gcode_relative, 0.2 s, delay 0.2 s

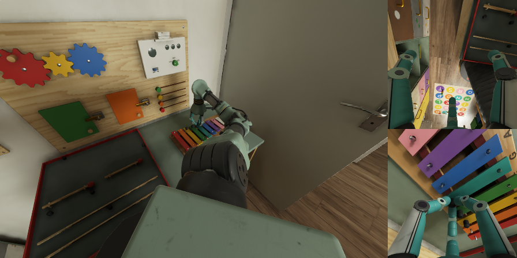R 192 -716 67, 0 0 -100, 27 96 0, 9, tips 0 -13 146, 10 6 146, -11 6 146. L 577 117 291, 0 0 -100, 0 -100 0, 142, tips 0 82 147, 71 -41 147, -71 -41 147. Base. Head -75 41. Camera 46 -84 592, 20 -72 -66, -96 -27 0

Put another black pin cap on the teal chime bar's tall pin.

T1 G91 G1 X0.3 Y-0.5 Z-0.8 A0.0 B0.0 C0.0 S0.0
